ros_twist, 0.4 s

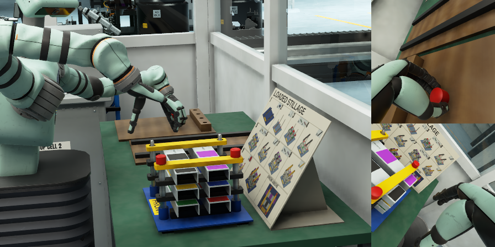R 334 -445 280, -1 0 -100, 100 0 -1, 81, tips 13 -10 103, 18 89 104, 3 90 105. L 530 522 26, 0 0 -100, -70 71 0, 23, tips 13 -20 104, 18 -55 105, 3 -55 105. Base. Camera 191 -1790 648, 16 95 -26, 98 -17 -3

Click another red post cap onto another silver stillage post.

right_twist: {linear: {x: 0.000, y: 0.000, z: 0.000}, angular: {x: 0.00, y: 0.00, z: 0.00}}
right_gripper: {position: 0.081}
right_thumb: {thumb_x: 0.000, thumb_y: 0.000, thumb_z: 0.000}
right_index: {index_x: 0.000, index_y: 0.000, index_z: 0.000}
right_middle: {middle_x: 0.000, middle_y: 0.000, middle_z: 0.000}
left_twist: {linear: {x: 0.000, y: 0.000, z: 0.000}, angular: {x: 0.00, y: 0.00, z: 0.00}}
left_gripper: {position: 0.006}
left_thumb: {thumb_x: 0.000, thumb_y: -0.007, thumb_z: -0.002}
left_index: {index_x: 0.000, index_y: 0.007, index_z: -0.001}
left_middle: {middle_x: 0.000, middle_y: 0.001, middle_z: -0.002}
cmd_vel: {linear: {x: 0.000, y: 0.000}, angular: {z: 0.000}}
